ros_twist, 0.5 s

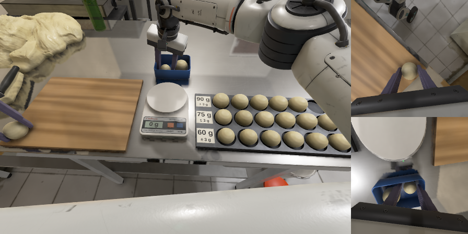R 655 1 30, 23 8 -97, 36 92 17, 52. L 386 470 32, 0 1 -100, -71 70 0, 53. Base. Head -4 56. Camera 141 -5 419, 56 -4 -83, -7 -100 0

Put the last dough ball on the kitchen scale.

right_twist: {linear: {x: -0.022, y: -0.013, z: 0.082}, angular: {x: -0.02, y: 0.02, z: 0.00}}
right_gripper: {position: 0.051}
left_twist: {linear: {x: 0.006, y: -0.023, z: 0.058}, angular: {x: 0.00, y: 0.00, z: 0.00}}
left_gripper: {position: 0.050}
cmd_vel: {linear: {x: 0.000, y: 0.000}, angular: {z: 0.000}}
head: {pan: 0.00, tilt: 0.00}
